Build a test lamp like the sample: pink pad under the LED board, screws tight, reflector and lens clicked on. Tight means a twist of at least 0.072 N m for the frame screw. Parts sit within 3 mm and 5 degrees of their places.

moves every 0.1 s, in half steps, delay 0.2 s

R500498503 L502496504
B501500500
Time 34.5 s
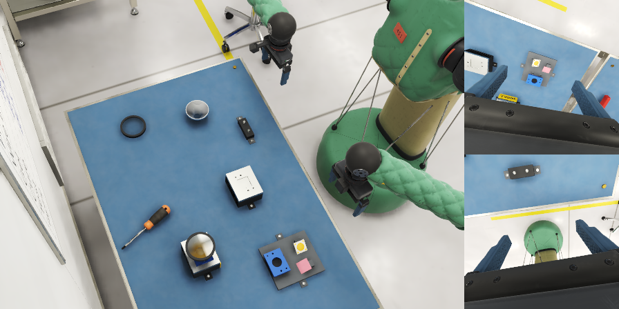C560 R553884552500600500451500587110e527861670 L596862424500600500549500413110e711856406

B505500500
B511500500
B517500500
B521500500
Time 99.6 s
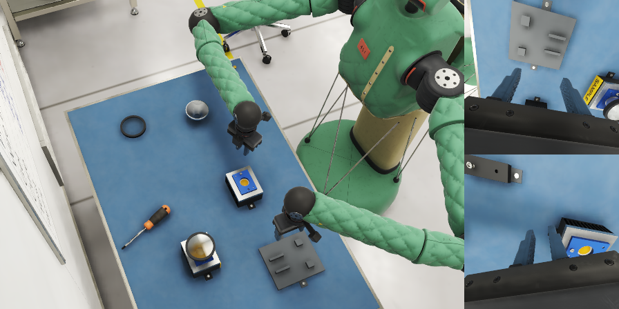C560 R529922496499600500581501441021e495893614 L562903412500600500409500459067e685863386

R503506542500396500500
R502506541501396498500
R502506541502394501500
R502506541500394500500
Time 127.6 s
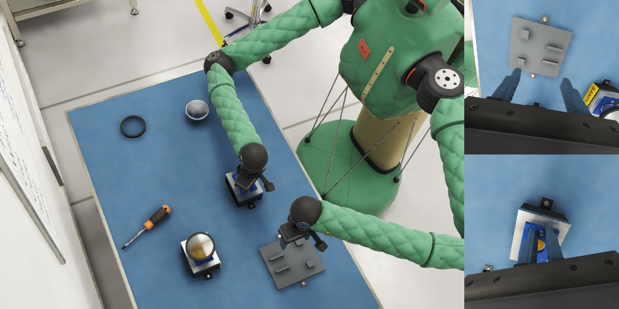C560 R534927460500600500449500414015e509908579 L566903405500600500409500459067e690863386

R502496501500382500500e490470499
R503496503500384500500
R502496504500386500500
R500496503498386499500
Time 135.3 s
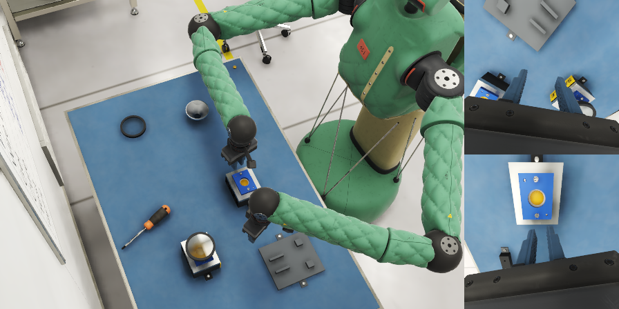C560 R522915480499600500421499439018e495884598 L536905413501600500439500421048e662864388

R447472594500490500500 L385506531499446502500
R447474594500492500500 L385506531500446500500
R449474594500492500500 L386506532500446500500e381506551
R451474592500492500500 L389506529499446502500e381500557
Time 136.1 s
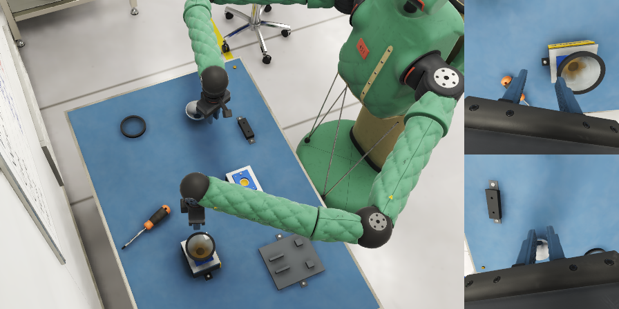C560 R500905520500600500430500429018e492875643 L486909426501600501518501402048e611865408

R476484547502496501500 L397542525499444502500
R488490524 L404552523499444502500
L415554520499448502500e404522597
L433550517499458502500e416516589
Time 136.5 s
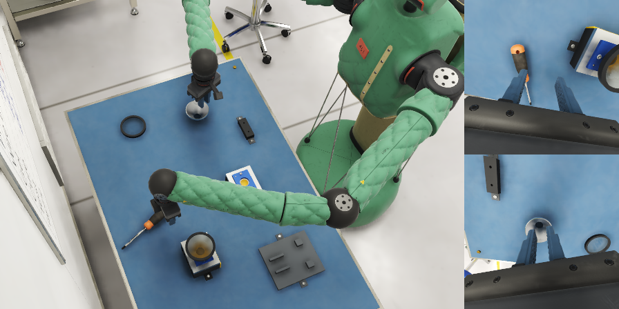C560 R494903530500600500432500427018e493873652 L467916431501600501549500413048e596868420

L455534509499472502500e438512573
R506496500 L480514504499486502500e460514550
L497502500
hold
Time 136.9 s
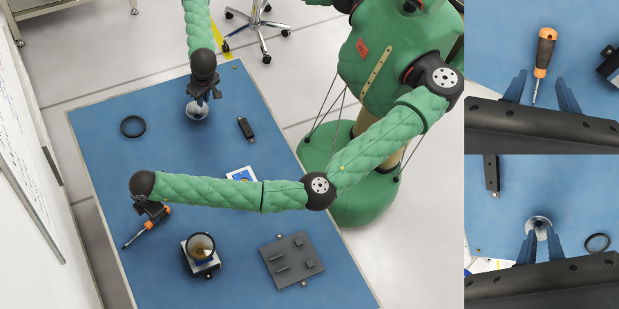C560 R494903530500600500432500427018e493873653 L454926434501600501571500430048e582870435

hold
hold
hold
L504498498
R505498497
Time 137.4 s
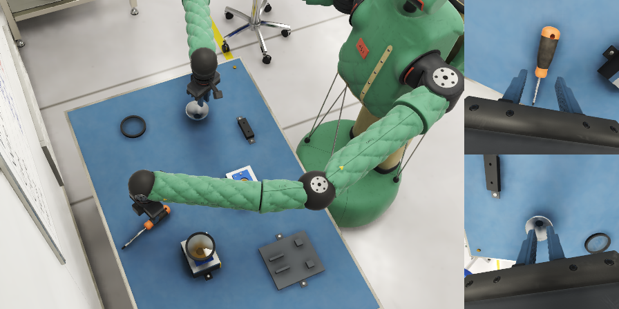C560 R494903530500600500432500427018e493873653 L454926434500600500571500430048e582870435

L505496497
hold
hold
hold
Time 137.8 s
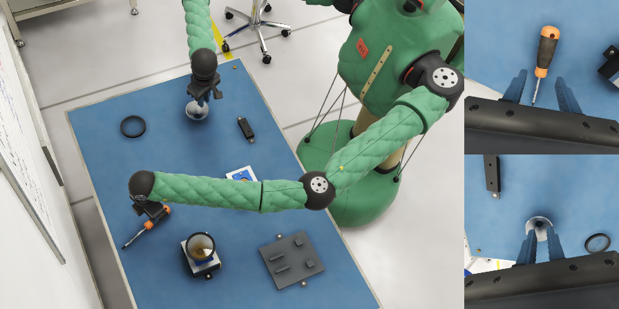C560 R494903530500600500432500427018e493873653 L454926434500600500571500430048e582871435

L503520500
L504544498499498502500
R501496498 L504558498
L504550498
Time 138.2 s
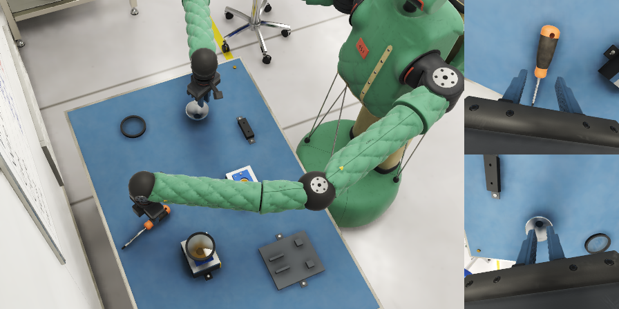C560 R494903530500600500432500427018e493873653 L454931434500600500571500430048e582873435

L503546500
L503538500
L503520500
L504506501
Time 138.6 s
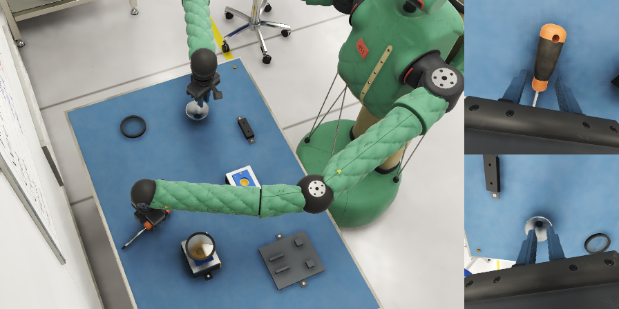C560 R494903530500600500432500427018e493873653 L454940433500600500572500430048e582878436

hold
L504496501502500501460
L503496500502500501460
L503498500500500500460
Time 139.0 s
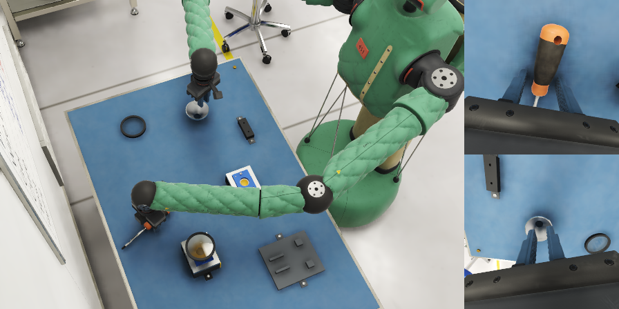C560 R494903530500600500432500427018e493873653 L454942433500600500572500430048e582879436

L503498500500500500460
L504496501500500500471
hold
hold
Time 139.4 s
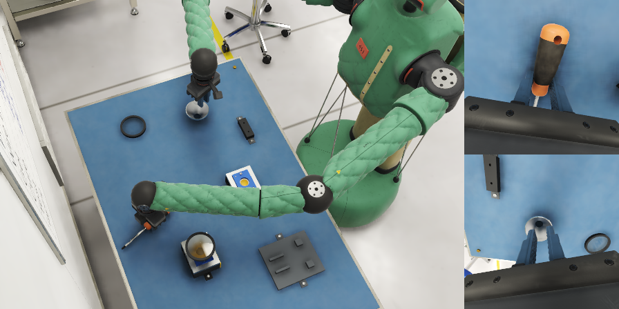C560 R494903530500600500432500427018e493873653 L454942433500600500572500430028e582879436

hold
R508486491497476500536 L503472500e478486523
R513474482493450502500 L503444500
R519460474490424502500 L503414500
R523454470487410502500 L507406501503498500500
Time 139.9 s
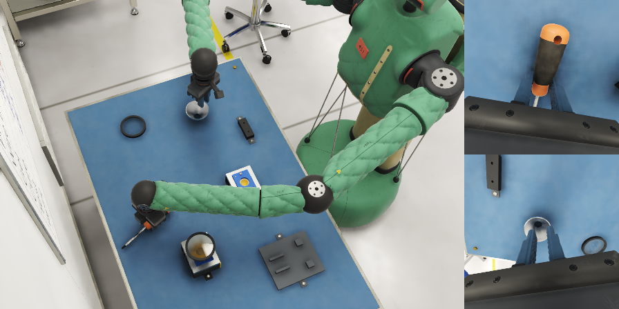C560 R495901529500600499440499420018e493873653 L454939433500600500572500430027e582878436

R524450465487400502500 L517394504504494501500
R523450464487398502500 L529392509509488502500e509462487
R525448464487394502500 L551396514516480503500
R526448467487396502500e495494469 L568410521523472504500
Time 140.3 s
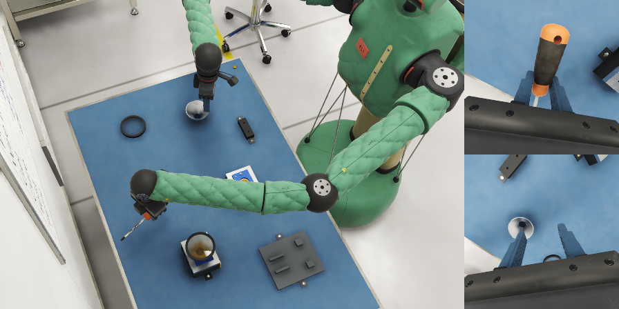C560 R499893522502600491500491400054e492871649 L456920434499600502574502432027e583870433

R526450467486398507500 L585430527530464505500
R523450464482398511500 L596446532535458506500e588534430
R523450464480400514500 L602460534537456505500e594546433
R523450464479398516500 L608464536539454507500e608548431
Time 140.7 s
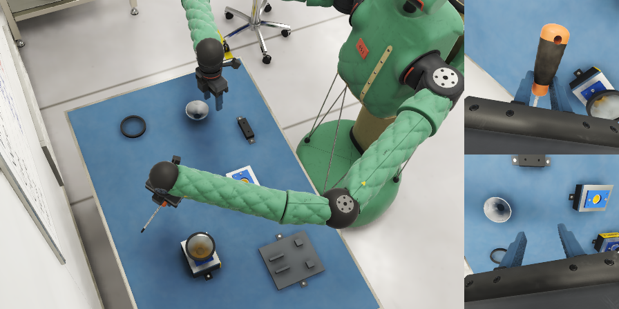C560 R503883516507599485567484427054e491868643 L469904439494598517586514450027e596867420

R523450467477400517500 L605468537540454505500
R524450465477398517500 L607468535541454504500
R527456465477400517500 L605470537544460498500
R527462462478400520500 L605468537546462492500
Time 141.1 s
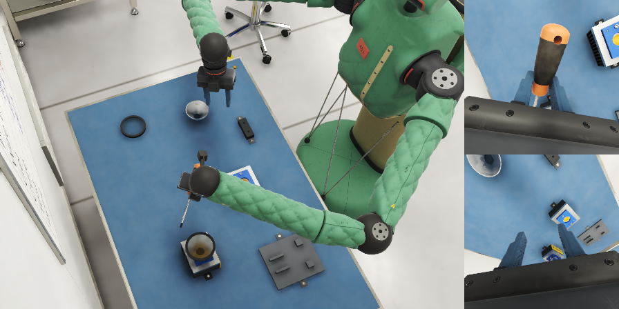C560 R508872507511596475599489501054e491867636 L493896447479589540596527490027e626878401

R528472458476402522500 L605466537547464490500e598540471
R529482454475402523500 L605466537549466489500e604534473
R531490451472400526500 L608464537549466489500e613530475
R531494451471404528500 L601466539549466489500e609530483
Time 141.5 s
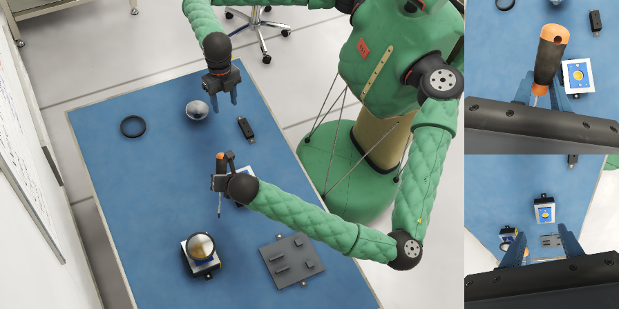C560 R513866498516594469574509566054e490869627 L515890453470575559595519524027e649885394

R533498449470404529500 L580482554542468491500e590528490
R530496449468408531500 L550500568535476493500e557530498
R529498451467410533500 L517514567522486495500
R527498455469416531500 L492520546
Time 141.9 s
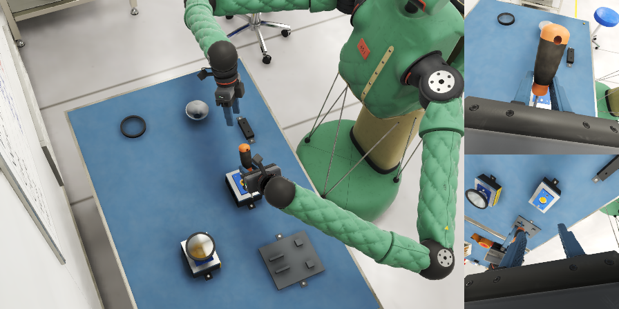C560 R519866488520591463521533592054e491873620 L530886462461559570589505545027e666888391

R523496464475432526500 L489514525
R519496474482450519500
R513494488491474511500
R507496498496490505500 L502494504
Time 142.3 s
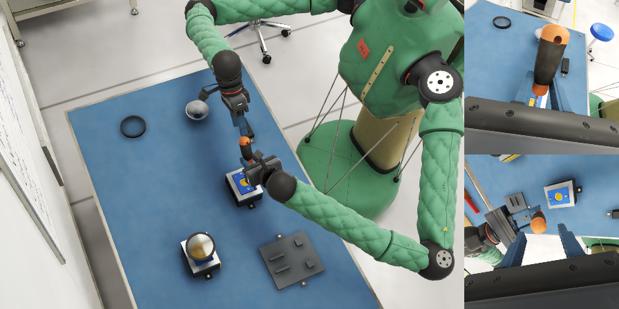C560 R524866478524587457461549578054e492878611 L530889469459555573587500549027e668892391

hold
R499498504
hold
hold
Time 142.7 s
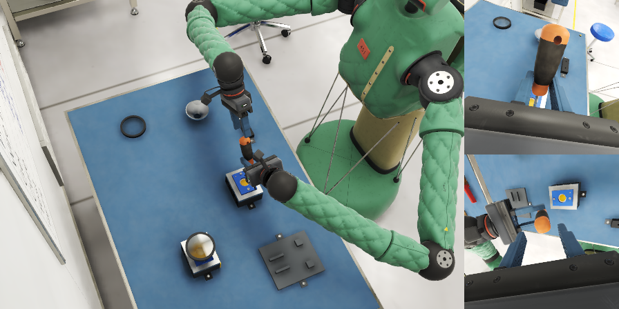C560 R525866478524587457457549575054e492878610 L530889469459555573587500549027e668892391

R502496504
R500496506 L499496504
hold
hold
hold
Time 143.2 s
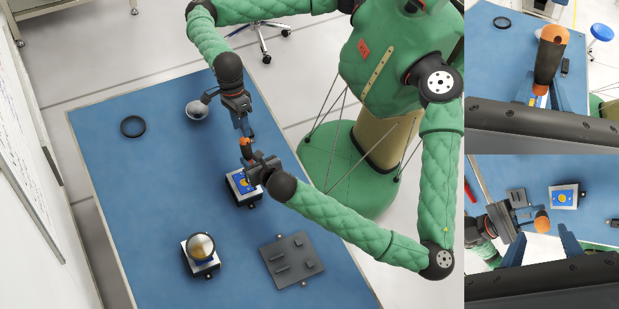C560 R525866478524587457457549576054e492878610 L530889469459555573587500549027e668892391

R507520495
R513542488
R518556479
R518552476
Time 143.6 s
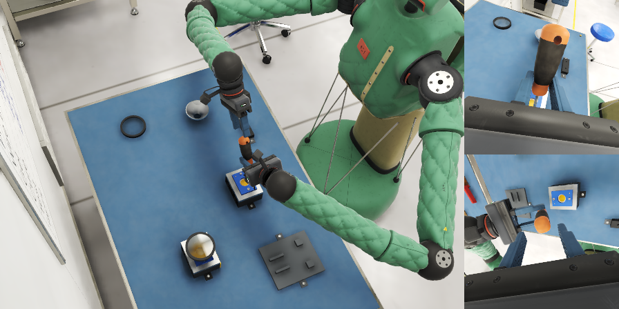C560 R525867478524587457457549576054e492878610 L529889470459555573587500549027e667892391

R517550477
R513540482
R508522491 L502496504
R504508498
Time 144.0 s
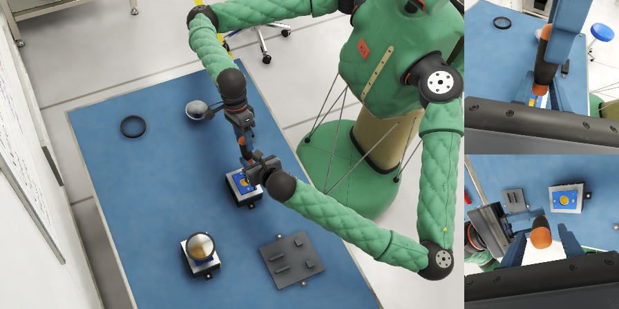C560 R528879472524587457457549576054e494885608 L529889470459555573587500549027e667892391

hold
R502496504498500499460
R500496503498500499460
R500496503500500500460
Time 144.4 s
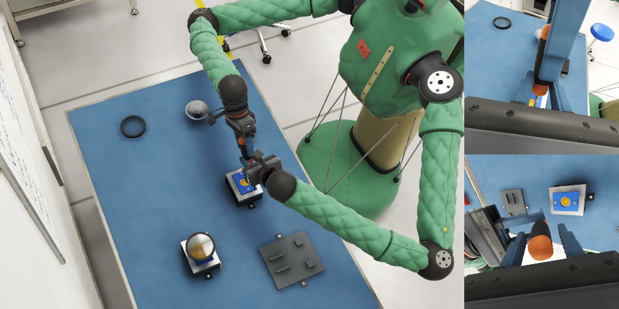C560 R529882471524587457457549576054e494886607 L530889470459555573587500549027e667892391

R500498503500500500469
hold
hold
hold
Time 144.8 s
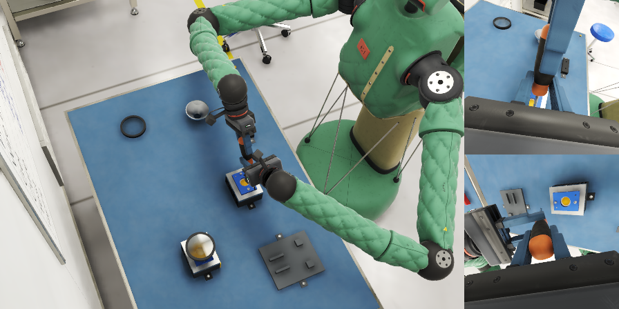C560 R529882471525587457457550575029e494887607 L530889470459555573587500549027e667892391

hold
hold
L500496503500500500522
hold
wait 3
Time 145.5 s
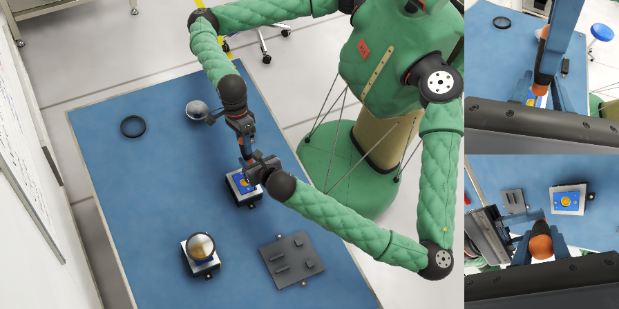C560 R529882471525587457457550575029e494887607 L529889470459555573587500549044e667892391

hold
L508492494
L515480479
L528470458
L536466439
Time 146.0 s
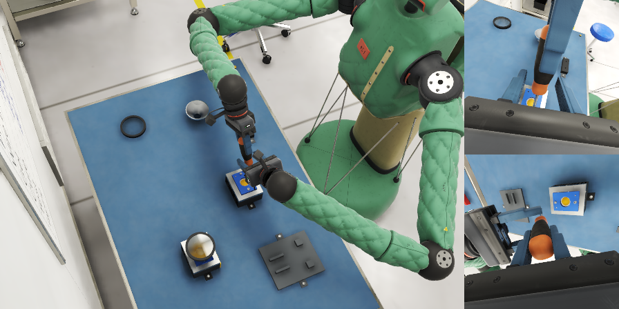C560 R529882471525587457457550575029e494887607 L531888468459555573587500549049e669891391

L545472425
L550484419
L551494415
L549496418e555486497
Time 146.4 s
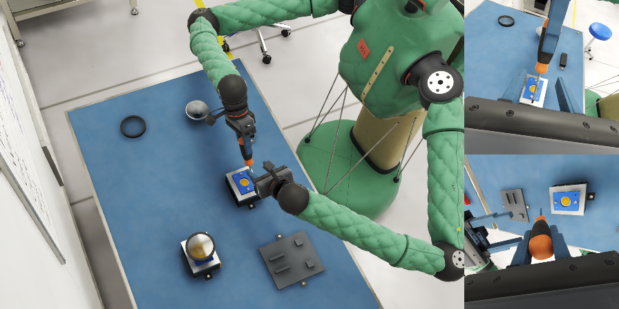C560 R529882471525587457457550575029e494887607 L539883453459555573587500549049e681888389

R500496503 L549496418
L549496421
L540498434
L530496449
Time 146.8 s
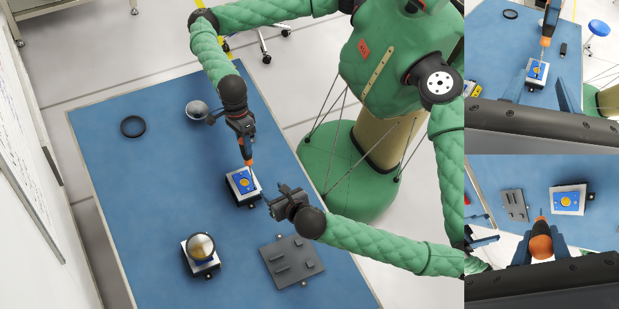C560 R529882471525587457457550575029e494887607 L549883435459555573587500549049e694884389

L519498471
L509498489
hold
hold
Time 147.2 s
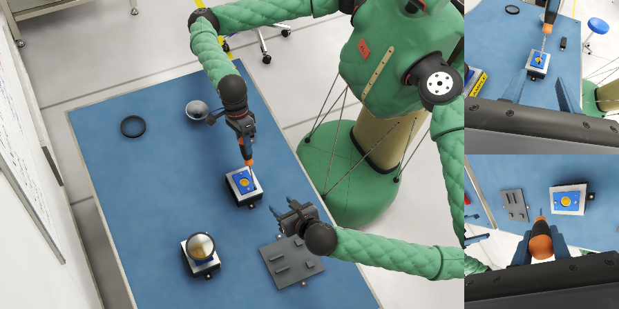C560 R529882471525587457457550575029e494887607 L553883428459555573587500549049e698883389

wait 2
R505500497505480510500
R511504491510460519500
R514504483514442527500
R513506482514432530500
